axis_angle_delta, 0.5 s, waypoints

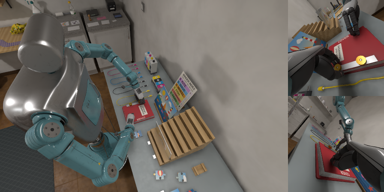R 321 55 37, 12 50 -86, 19 84 51, 0, tips 15 48 122, 24 52 126, 7 52 126. L 390 200 45, 0 1 -100, -59 81 0, 30, tips 16 -24 124, 24 -69 125, 6 -69 125. Base. Camera 362 -462 1020, 6 59 -80, 100 -8 1

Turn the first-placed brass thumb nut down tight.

right position: 0.1 -0.2 -0.8; rotation: -0.92 0.33 0.22 0.8; thumb: 0.1 -0.1 0.0; index: -0.1 -0.4 -0.2; middle: -0.1 -0.4 -0.2
left position: 0.1 -0.1 0.0; rotation: -0.01 -0.01 1.00 52.7; gripper: 3.0; thumb: 0.0 0.0 0.0; index: 0.0 0.0 0.0; middle: 0.1 -0.1 0.0
base: 0.0 0.0 0.0
